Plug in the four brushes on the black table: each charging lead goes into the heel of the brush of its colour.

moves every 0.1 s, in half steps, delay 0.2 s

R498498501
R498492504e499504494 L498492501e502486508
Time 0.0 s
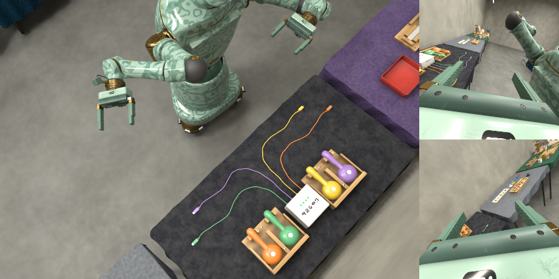C569 R401778367507512401404527496110e469769415 L554803462429506430430498571110e591851551

R496478505e496508486 L496476505e504462519
R496460505497500499500e494508485 L497458507499500498500e503442524
R498452504e495506487 L498452504e501434521
R500454500e494508490 L498454501e499436517
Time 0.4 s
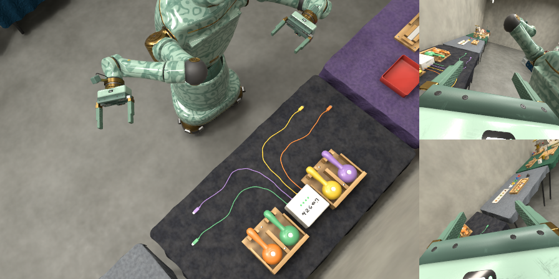C569 R400775367507512401404527496110e469770414 L553799462429506430430499571110e591847553

R502464496e494512490 L502464499e496444516
R502480496e495522487 L502480496e495460515
R503496498501500502500e495526487 L502496496501500502500e499482510
Re496516493
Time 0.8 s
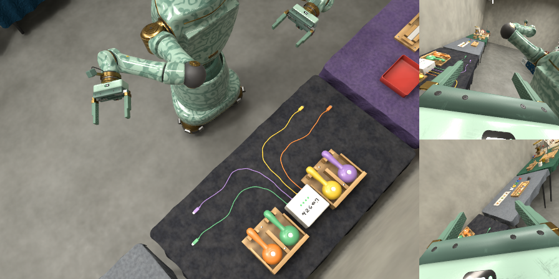C569 R400766367507511401404527496110e468772412 L553790462429507430430499571110e591833557

hold
hold
hold
hold
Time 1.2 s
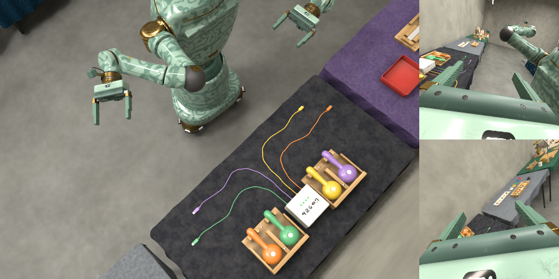C569 R401766366507512401404527496110e467775410 L554790461429506430430498571110e591831558

R500498500 B502499500
B505498500
B507497500
B509496500
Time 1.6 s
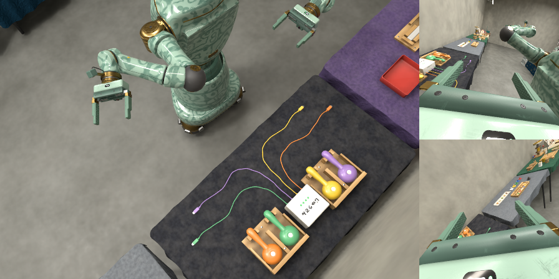C569 R401766366507511401404527496110e467775410 L554790461429506430430498571110e591831558

B512494500
B514493500
B516493500
B518492500
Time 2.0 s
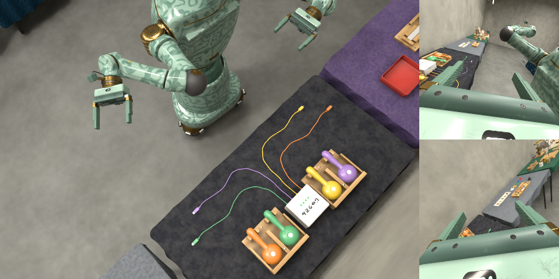C569 R402766361507511401404527496110e468775406 L555790456429506430430498571110e592831553

B520491500
B521491500
B523490500
B524489500
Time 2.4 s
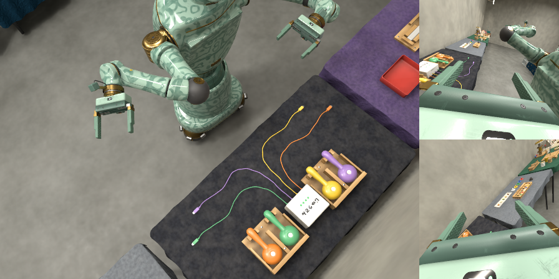C569 R404766353507512401404527496110e470775397 L557790448429506430430498571110e594831545

B525489500
B526488500
B526488500
B526488500
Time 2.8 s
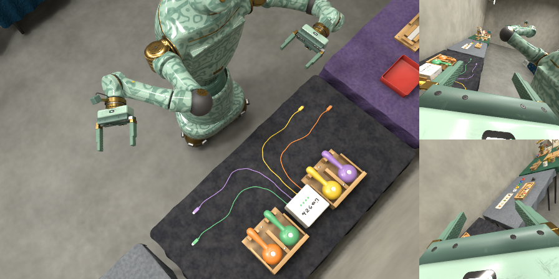C569 R407766341507512401404527496110e473775386 L560790436429507430430498571110e597831534

B526488499
B526488499
B526489500
B525489500
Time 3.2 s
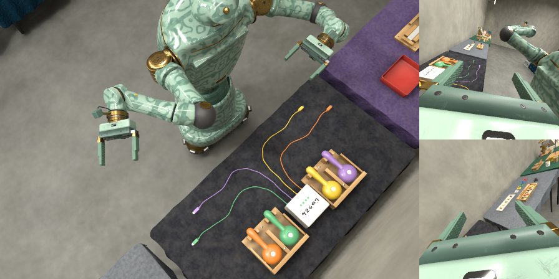C569 R409766331507512401404527496110e476775374 L563790426429506430430498571110e600831522

B524489500
B522490500
B521491500
B520491500
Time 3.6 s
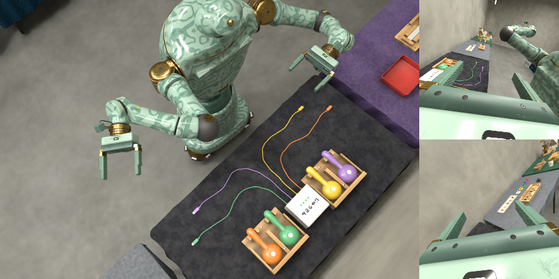C569 R412766319507512401404527496110e479775362 L565790414429506430430498571110e603831510

B518492500
B516493500
B513494500
B511495500
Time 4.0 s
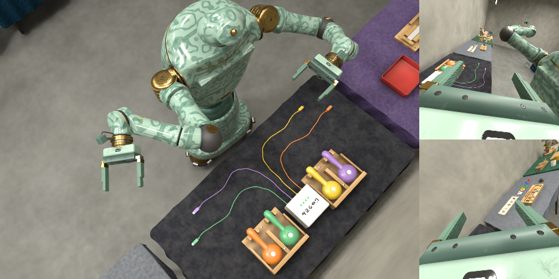C569 R415766308507512401404527496110e481775353 L568790403429507430430498571110e605831501

B509496500
B507497500
B505498500
hold
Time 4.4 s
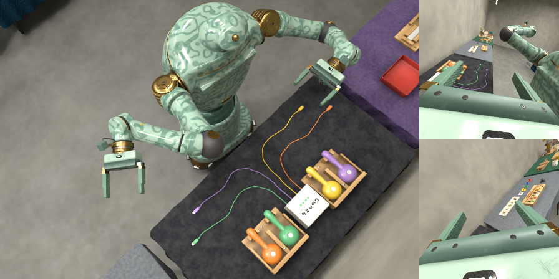C569 R416766304507512401404527496110e483775348 L569790399429506430430498571110e606831495

hold
hold
hold
hold
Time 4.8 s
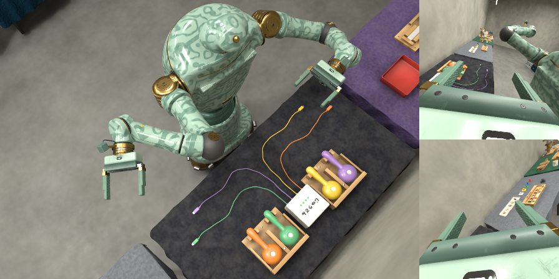C569 R416766303507512401404527496110e483775346 L569790398429506430430498571110e607831494

R507518489505504501500 L508502493503492498500
R516540476511510503492 L514508485504484495500
R526564466516514504500 L523514477508478493500
R532578460519518505493 L531516474509472492500
R535586461521520504500e541618534 L537516476511468491500
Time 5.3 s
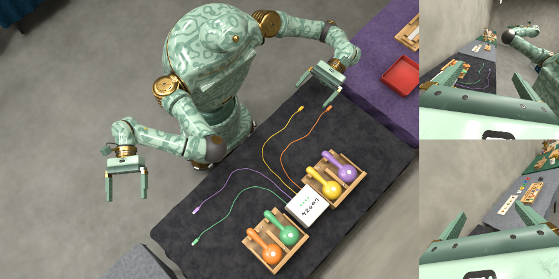C569 R418770300503516401403526501102e485784346 L571791396433509426426498567110e607830495

R536588462523520503492e541600545 L539520479513466490500
R536588467522520501500e534590550 L541522483514466492500
R535590470522520501492e517596548 L543522486512466493500
R538592473522518501500e493610544 L546522491513466495500
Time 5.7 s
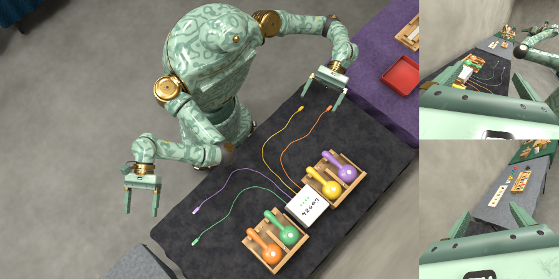C569 R426788291489531406404521518087e494809352 L579795391452519414413498549110e609824499

R539592475523518500493e473614537 L545524497514466496500
R541594478522520498500e465602535 L545524501514466496500
R542592480521520497492e467582534 L545526506516466495500
R543592482521518497500e464566529 L545528513517466497500
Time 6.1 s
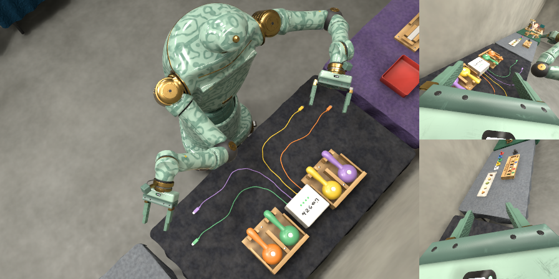C569 R434808285476546415408515535072e493832361 L588800388476530408403498525110e610818503

R543592486521518497492e476546526 L544528516515466498500
R544592488520518498500e493528523 L542528519513466499500
R549590489519516496500e486526515 L542528524514466501500
R549590492520516495500e485520509 L540530528515466502500
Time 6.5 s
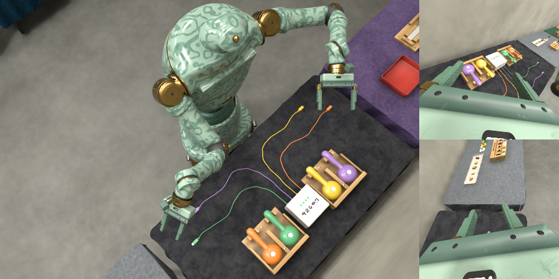C569 R444828280464559428414510550056e486847368 L598807390500541409400499499110e610814506

R547588493520518495500 L534530531515466502500
R545580494518516494500 L533530536515466502500
R542568496513512495500 L531532540514466503500
R530548499510508497500 L526532543515466505500
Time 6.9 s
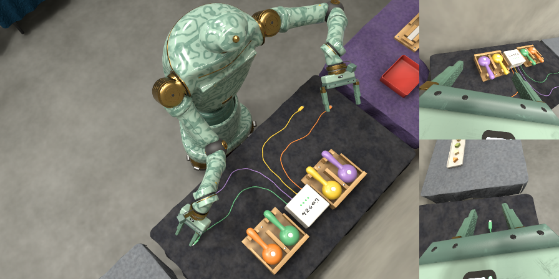C569 R454848278457570443422503562056e484851370 L607813396522550417404499474110e610812508

R518528499508506498500 L522534545515468505500
R509510499 L521534548513468506500
L515534549514466508500
L510532548512468509500
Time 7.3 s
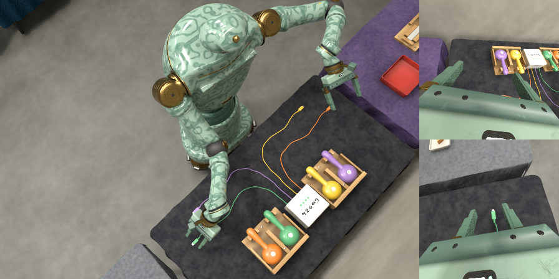C569 R461859277455575452427500568056e485850370 L613821405540560430413499450110e609810510

R498500501 L508530544511472507500
L504526537509478507500
L502516527506484506500
L499508514504490502500
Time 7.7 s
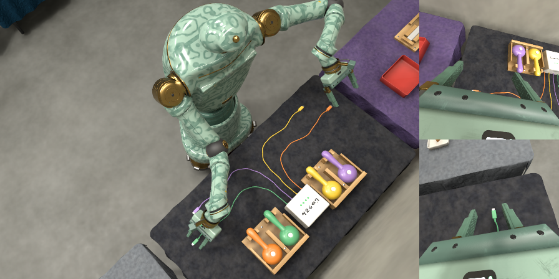C569 R462860277455576452427500568056e485850370 L616828415550568447427500431110e609809512

hold
hold
hold
R497522502500502500491
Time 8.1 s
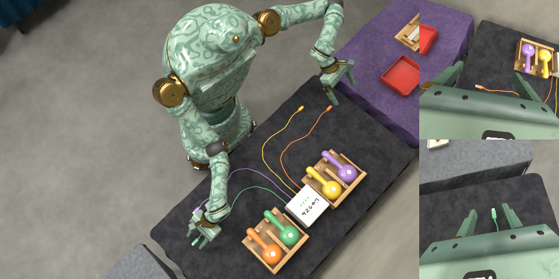C569 R462860277455576452427500568056e485850370 L617830419553570453433500425110e609809512

R493548504500506500483
R493556504500506500500
R495548503500506500491
R497534502
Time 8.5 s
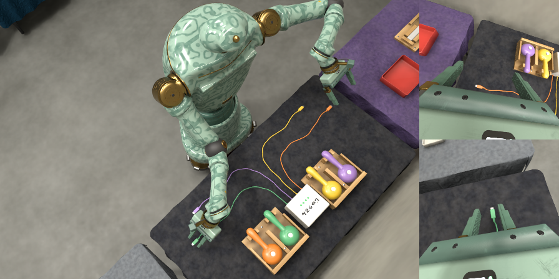C569 R461865277455576453428500570039e483852371 L617830418553571453433500426110e609809512

R498522501
R500510500
R500504500
hold
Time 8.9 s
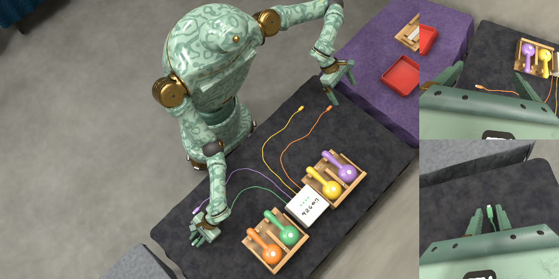C569 R461873278453576455430500572030e481855372 L616830418553571453433500426110e609809512

R499500503
hold
hold
hold
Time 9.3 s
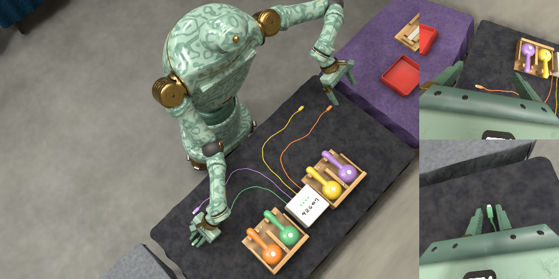C569 R461874278453576455430500571030e481855373 L616830418553571453433500426110e609809512

hold
R500504500500500500494
R501508502500500500490
R501508502
R500504500
R500504500
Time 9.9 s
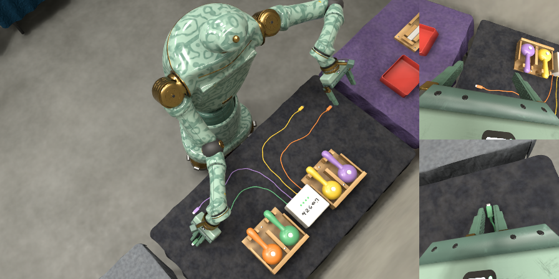C569 R461875278453576455430500571020e480855373 L616830418553571453433500426110e609809512

hold
hold
R500504500500500500480
hold
hold
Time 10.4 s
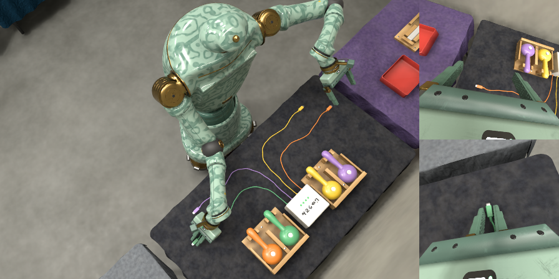C569 R461875278453576454430500571020e480855373 L616830419553570453433500426110e609809512

hold
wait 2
R502484503502492499500
R506462506501484497500
R517448513499476498500e509502515
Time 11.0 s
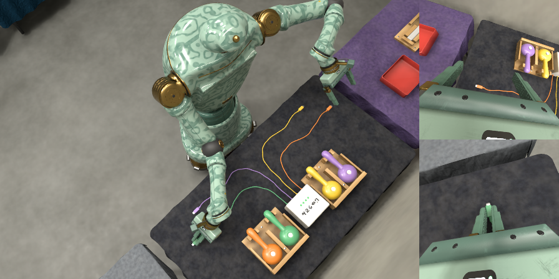C569 R461875278453575454430500571012e480855373 L617830419553571453433500426110e609809512

R528448523500468500500e495514519
R536458530500462500500e481524523
R542466536500462500500e482524525
R545474541500462500500e480524526
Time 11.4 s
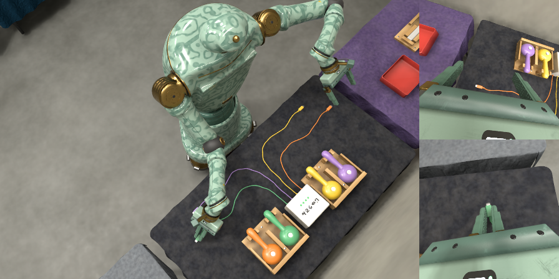C569 R466865282464576445416500555012e481857376 L617830418553571453433500426110e609809512

R549480543502462499500e480524526
R551486542502462499500e473524521
R553492543502462499500e476522521
R553494543501462497500
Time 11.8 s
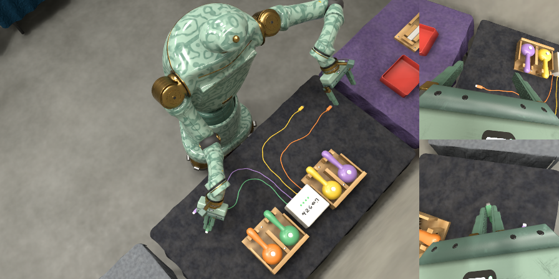C569 R476860290481576438404500529012e477862382 L617830418553571453433500426110e609809512

R555496542499462498500e481516523
R555500542500462500500e469518514
R555504542502460499500e476514514
R558506542502460499500e488510519
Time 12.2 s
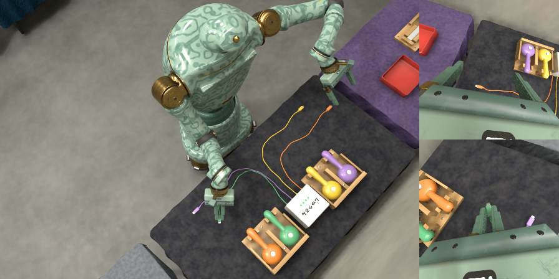C569 R488859299499575434400500501012e473866387 L617830418553571453433500426110e609809512

R559506541502462499500
R559508537501462497500
R558510535499462498500
R562512533500462500500
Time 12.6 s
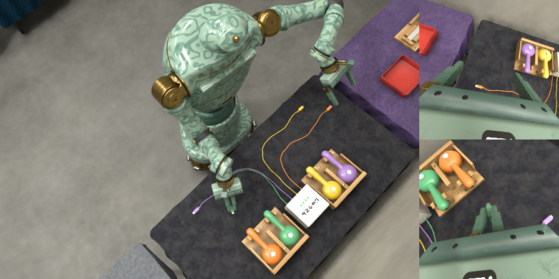C569 R501860308518576437404500472012e469869391 L617830418553571453433500426110e609809512

R563514528502462499500
R562516519501462497500
R558518512499464498500
R548514499499472498500
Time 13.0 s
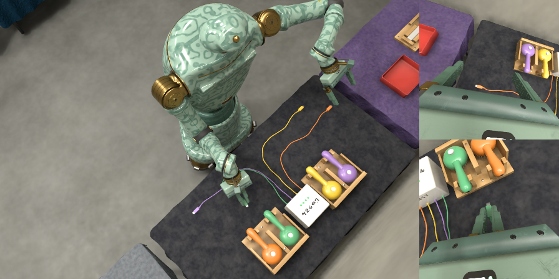C569 R514863314535576445416500446012e469869394 L617830418553571453433500426110e609809512

R538510489500480500500
R523506488500488500500
R511502491
hold
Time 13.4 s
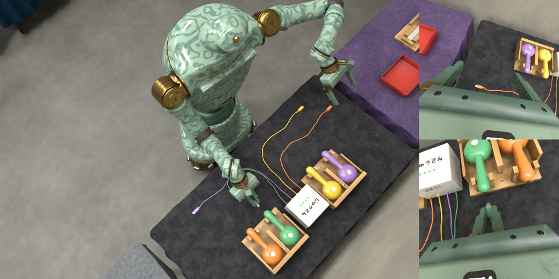C569 R525866314545576453428500431012e471868392 L617830418553571453433500426110e609809512

hold
hold
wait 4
R505500497
R509500492
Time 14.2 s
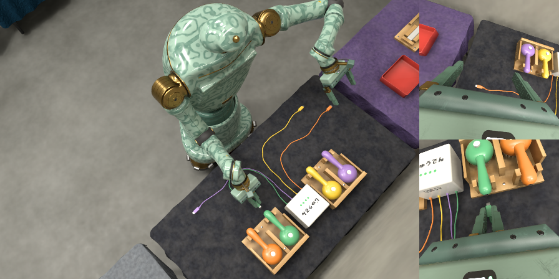C569 R525866313545576453428500430012e471868391 L617830418553571453433500426110e609809512

R510500489
R507498491
R506498494
hold
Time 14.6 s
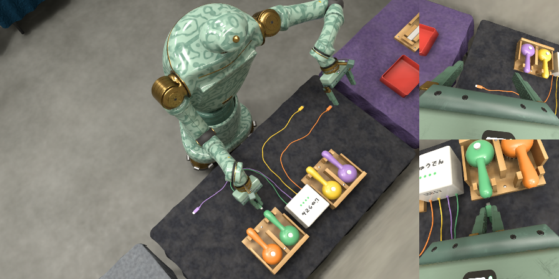C569 R527867311545576453428500430012e472867390 L617830418553571453433500426110e609809512

R502498499
hold
hold
hold
R500500500
